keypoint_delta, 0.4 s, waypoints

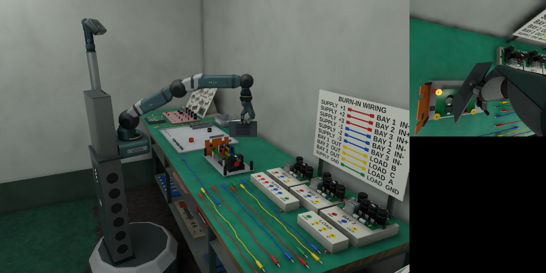R 181 489 1600, -56 80 19, 76 60 -26, 0, tips 36 62 111, 19 45 119, 5 35 74. Base. Camera 1527, -1 33 94, 100 3 0

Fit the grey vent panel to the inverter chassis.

R482520435500508448503506458t493500501i501498499m500500500 B500500500
